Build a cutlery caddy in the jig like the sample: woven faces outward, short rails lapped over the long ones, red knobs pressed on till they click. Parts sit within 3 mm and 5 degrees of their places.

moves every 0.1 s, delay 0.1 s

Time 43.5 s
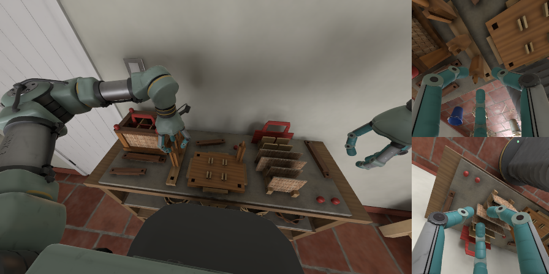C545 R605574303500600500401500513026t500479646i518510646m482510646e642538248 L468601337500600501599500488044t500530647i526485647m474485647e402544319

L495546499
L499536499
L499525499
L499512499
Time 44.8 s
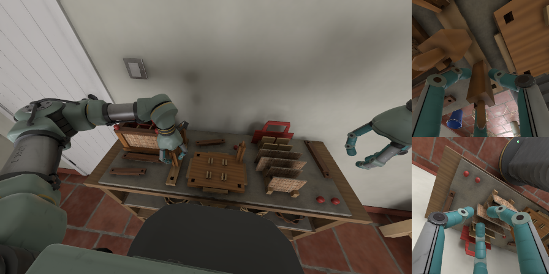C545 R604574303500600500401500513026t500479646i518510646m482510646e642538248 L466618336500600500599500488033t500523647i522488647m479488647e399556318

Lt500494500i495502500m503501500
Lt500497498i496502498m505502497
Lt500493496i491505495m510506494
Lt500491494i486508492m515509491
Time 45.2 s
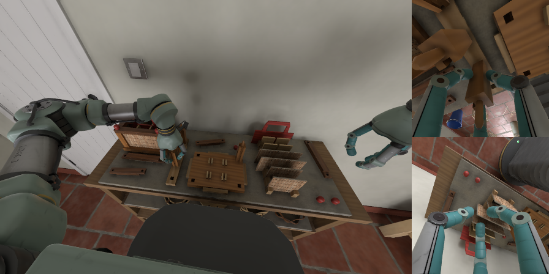C545 R604574303500600500401500513026t500479646i518510646m482510646e642538248 L466618336500600500599500488027t500519647i520489647m481489648e399556318

Lm515508493
hold
Lt500492497m514506494
hold
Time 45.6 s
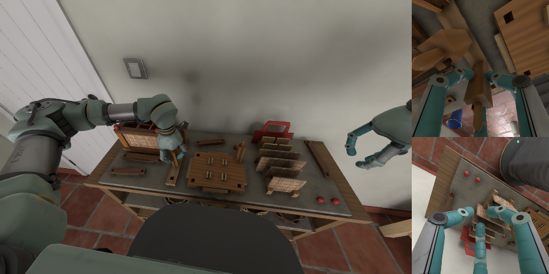C545 R604574303500600500401500513026t500479646i518510646m482510646e642538248 L466618336500600500599500488024t500518645i519490646m482491646e399556318

Li486506494
hold
L499498499
L499493499
L500485499
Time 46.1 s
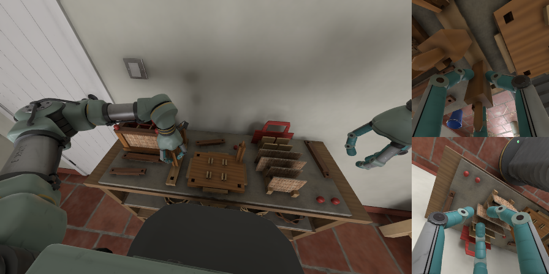C545 R604574303500600500401500513026t500479646i518510646m482510646e642538248 L466618336500600500599500488024t500518645i519490646m482491646e399556318

L502475498501502500500
L506469496501505500500
L517471491501513500500
L531477486500521500500
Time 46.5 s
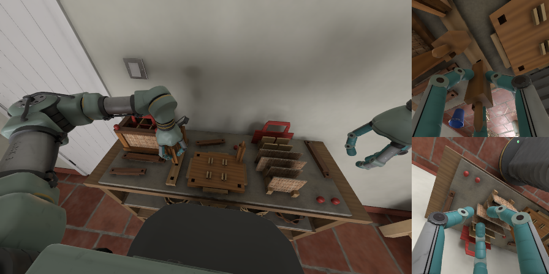C545 R604574303500600500401500513026t500479646i518510646m482510646e642538248 L467610336500600501599500485024t500518645i519490646m482491646e399552318

L546486480500531500500
L557493476500538500500i485505494m515505494
L564497474501543500500
L566498472501545500500e565496521
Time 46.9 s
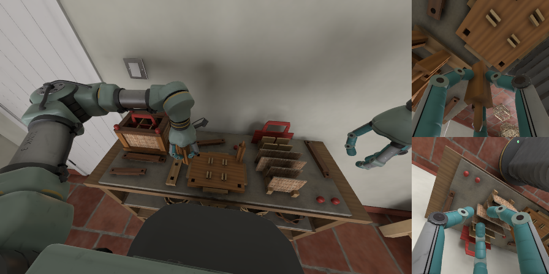C545 R604574303500600500401500513026t500479646i518510646m482510646e642538248 L483606330500600501587501450024t500518645i519490646m482490646e411546324

L566498472501545500500
L566498472501545500500
L565498472502545500500
L565498473502544500500
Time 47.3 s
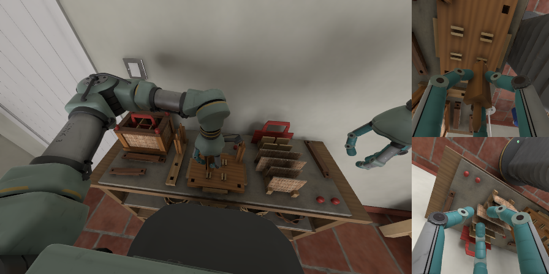C545 R604574303500600500401500513026t500479646i518510646m482510646e641538248 L506605321500600502549502413024t500517645i519489646m482490646e434544330

L560499474501541500500
L554501477501537500500
L542507481501530500500
L531514485501523500500
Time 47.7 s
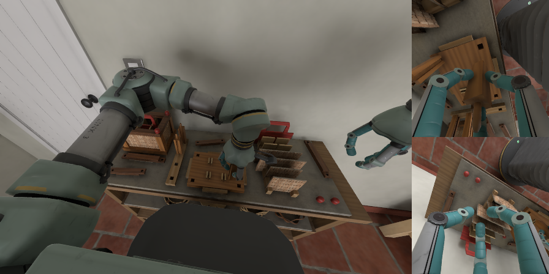C545 R604574303500600500401500513026t500479646i518510646m482510646e641538248 L526606312500600504504504400024t500517645i519489646m482490646e457540330

L518517491500513500500t500493497i485505493m516506492e523514497
L508515496500506500500
L501509498
hold
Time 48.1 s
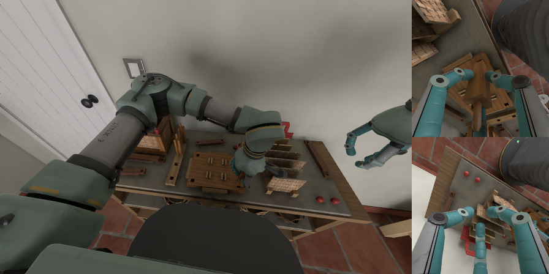C545 R604574303500600500401500513026t500479646i518510646m482510646e641538248 L533611310500600504488504401024t500517645i519489646m482490646e466543329

hold
Li484505493m515505493
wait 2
L498500499
L498501499
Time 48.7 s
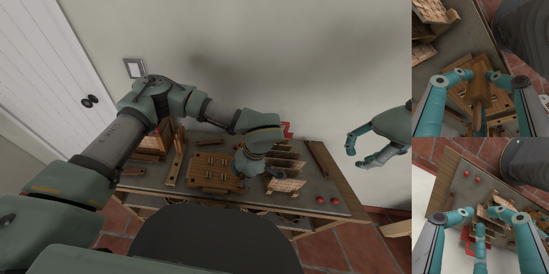C545 R604574303500600500401500513026t500479646i518510646m482510646e641538248 L533612310501600504488504401024t500517645i519489646m482490646e466544329

L498503498500499500500
L498504498t500494498m516505493
L499505499
L499506499
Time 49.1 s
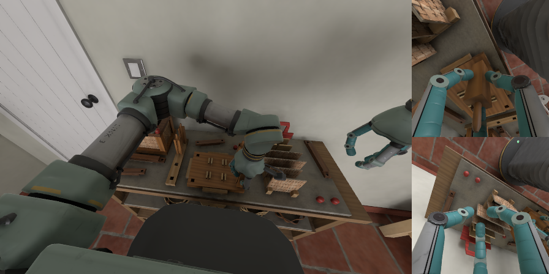C545 R604574303500600500401500513026t500479646i518510646m482510646e641538248 L533613309500600504488504401024t500517645i519489646m482490646e466545329

L499506499
L498506499
L498506499
L499505499
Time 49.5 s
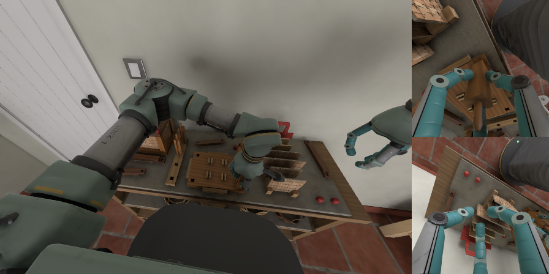C545 R604574303500600500401500513026t500479646i518510646m482510646e641538248 L533616309500600504488504401024t500517646i519489646m482490646e466546329

L499503499
hold
hold
Lt500496498i488504495m512503495
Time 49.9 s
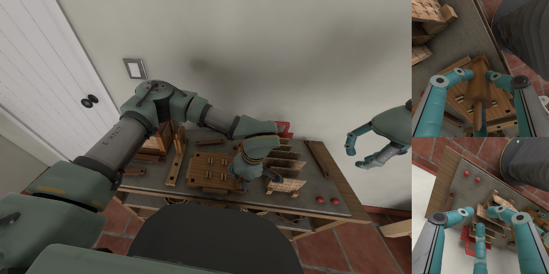C545 R604574303500600500401500513026t500479646i518510646m482510646e641538248 L533617309500600504488504401025t500518646i520489646m482489646e467547329

Lt500499499i496501498m504501498
Lt500501500i501500500m499500500
Lt500502500i502499500m498499500
Lt500503500i502499500m498499500
Lt500505500i503498500m497498500
Lt500510501i507496500m494496500
Li505497500m495497500
Li502499500
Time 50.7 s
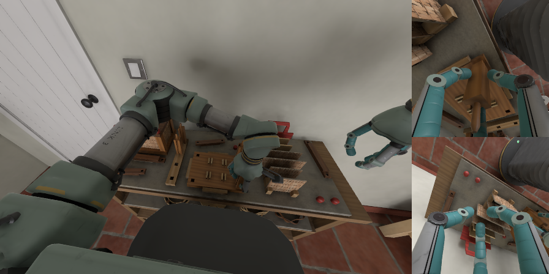C545 R604574303500600500401500513026t500479646i518510646m482510646e641538248 L533617309500600504489504401035t500523646i523487646m478487647e467547329

hold
Lt500501500
Lt500501500
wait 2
L499492499
L499484499
